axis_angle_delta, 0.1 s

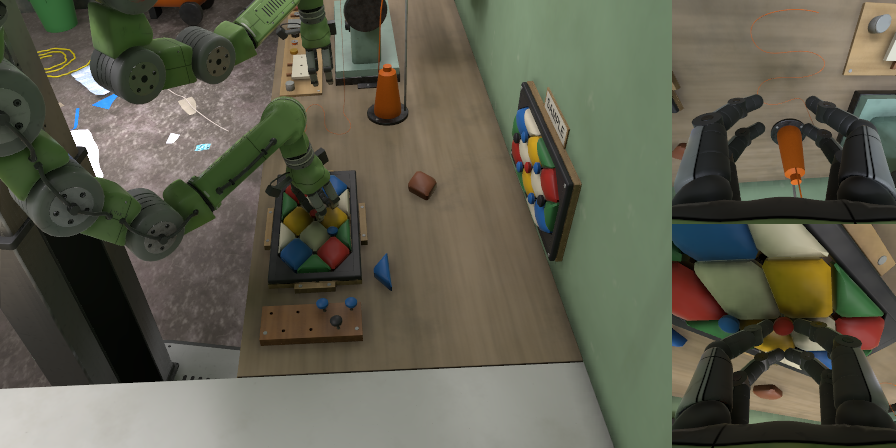R 388 199 832, 16 18 -97, -73 68 1, 20, tips 18 -18 146, 18 18 147, -18 7 143, -18 -7 143. L 328 586 929, 6 8 -99, -17 98 7, 46, tips 18 31 146, 18 -31 147, -18 -31 146, -18 31 146. Base. Camera 643 -774 1704, -17 72 -68, 98 17 -6

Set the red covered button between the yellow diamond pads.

right position: 0.0 0.0 0.0; gripper: 2.3; thumb: 0.0 -0.2 0.0; index: 0.0 0.2 0.0; middle: 0.0 0.2 0.0; ring: 0.0 -0.2 0.0
left gripper: 4.6; thumb: 0.0 0.0 0.0; index: 0.0 0.0 0.0; middle: 0.0 0.1 0.0; ring: 0.0 0.0 0.0
base: 0.0 0.0 0.0
